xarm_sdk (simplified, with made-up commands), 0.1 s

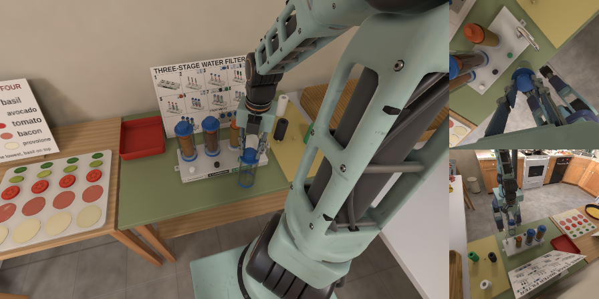R 362 -71 197, -1 0 -100, -52 -86 0, 36. Base. Head -15 52. Camera -7 115 715, 60 -16 -78, -26 -96 0
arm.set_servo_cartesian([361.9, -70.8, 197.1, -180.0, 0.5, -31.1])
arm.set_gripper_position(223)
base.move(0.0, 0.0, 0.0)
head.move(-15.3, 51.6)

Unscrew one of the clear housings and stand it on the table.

arm.set_servo_cartesian([362.1, -69.8, 183.1, -180.0, 0.2, -33.6])
arm.set_gripper_position(163)
base.move(-0.1, 0.0, 0.0)
head.move(-15.2, 51.5)
